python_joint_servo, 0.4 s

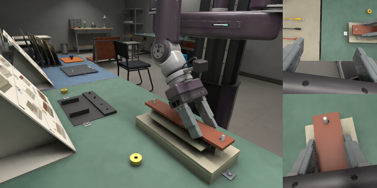R joints -33 37 71 60 128 34 14, 374 136 83, 18 65 -74, 96 -27 0, 51. L joints 63 -6 36 117 54 46 50, 301 379 352, 53 -23 -82, -40 -92 0, 94. Torso joints 888. Base. Camera 749 232 324, -73 -56 -39, -62 79 2
right.servo_j([-0.581, 0.644, 1.241, 1.047, 2.230, 0.594, 0.247])
right.gripper.move(0.051)
left.servo_j([1.100, -0.113, 0.620, 2.049, 0.943, 0.794, 0.874])
left.gripper.move(0.094)
torso.move(0.888)
base.move(0.000, 0.000, 0.000)

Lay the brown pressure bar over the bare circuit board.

right.servo_j([-0.580, 0.663, 1.245, 1.031, 2.241, 0.597, 0.238])
right.gripper.move(0.042)
left.servo_j([1.100, -0.114, 0.620, 2.050, 0.944, 0.794, 0.874])
